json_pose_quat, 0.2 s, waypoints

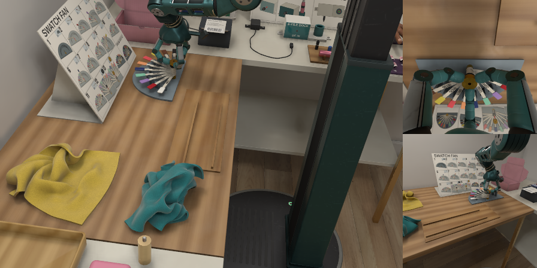R 409 -150 55, 1 0 -100, 50 86 0, 22, tips 0 -20 135, 17 10 135, -17 10 135. Base. Camera 196 1151 766, 6 -80 -60, -99 -13 7
{"arm": {"position": [0.409, -0.150, 0.055], "rotation": [0.005, 0.260, 0.965, -0.001], "gripper": 0.022, "thumb": [0.000, -0.020, 0.135], "index": [0.017, 0.010, 0.135], "middle": [-0.017, 0.010, 0.135]}, "base": [0.000, 0.000, 0.000]}

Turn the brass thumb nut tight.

{"arm": {"rotation": [0.001, 0.482, 0.876, 0.001], "gripper": 0.007, "thumb": [0.000, -0.015, 0.132], "index": [0.010, 0.006, 0.131], "middle": [-0.009, 0.005, 0.130]}}
